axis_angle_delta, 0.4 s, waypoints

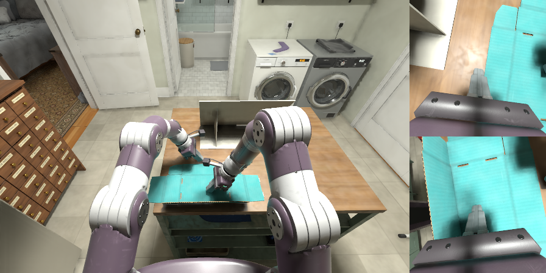R 420 -27 884, -1 46 -89, 100 1 0, 0. L 581 18 884, 4 -48 -88, -100 -1 -4, 0. Base. Camera 27 -1 1562, 72 -1 -69, -1 -100 0

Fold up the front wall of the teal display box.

right position: 0.0 -0.1 -1.1; rotation: -0.04 -0.89 -0.45 0.2
left position: 0.0 0.0 -1.1; rotation: -0.19 -0.87 0.45 0.4
base: 0.0 0.0 0.0
